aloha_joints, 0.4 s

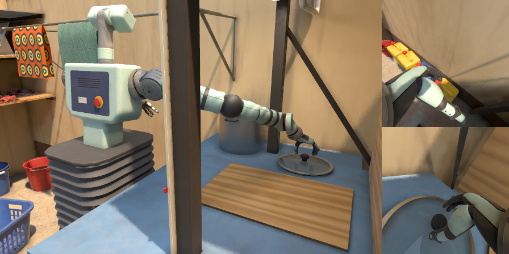R joints 31 74 -38 44 72 -37 80, 482 -748 825, 34 6 -94, 28 -96 4, 58, tips 13 4 104, 20 75 105, 5 75 105. L joints 25 11 -30 132 49 -144 172, 435 80 929, 44 -57 -70, -47 -81 36, 81, tips 13 10 103, 18 -89 104, 3 -90 105. Torso joints 246. Base. Camera -763 -905 1298, 82 50 -29, 52 -85 -2
[0.437, 0.186, -0.520, 2.307, 0.853, -2.508, 3.005, 1.00, 0.013, 0.010, 0.103, 0.018, -0.089, 0.104, 0.003, -0.090, 0.105, 0.542, 1.285, -0.662, 0.765, 1.253, -0.641, 1.394, 0.72, 0.013, 0.004, 0.104, 0.020, 0.075, 0.105, 0.005, 0.075, 0.105, 0.246, 0.000, 0.000, 0.000]

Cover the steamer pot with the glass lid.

[0.436, 0.186, -0.520, 2.308, 0.853, -2.509, 3.005, 1.00, 0.013, 0.010, 0.103, 0.018, -0.089, 0.104, 0.003, -0.090, 0.105, 0.562, 1.218, -0.667, 0.670, 1.244, -0.589, 1.329, 0.57, 0.013, 0.010, 0.104, 0.020, 0.069, 0.105, 0.005, 0.067, 0.105, 0.246, 0.000, 0.000, 0.000]
